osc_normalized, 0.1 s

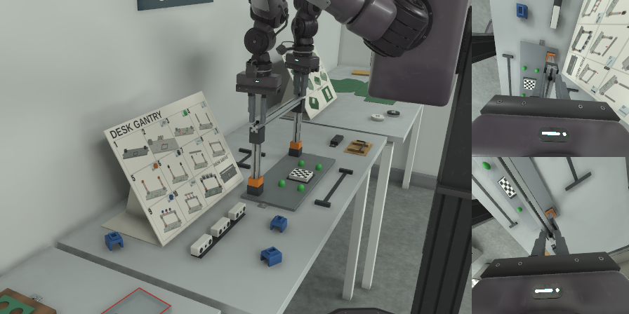R 411 -238 1016, -1 0 -100, 90 -43 -1, 19. L 411 94 1017, -1 0 -100, 99 11 0, 19. Base. Camera -75 1174 1399, 42 -82 -39, -89 -46 2

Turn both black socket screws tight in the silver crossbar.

[-0.004, 0.002, -0.002, 0.004, -0.012, 0.352, 0.66, 0.003, 0.003, -0.001, -0.002, 0.001, 0.349, 0.65, 0.000, 0.000, 0.000]
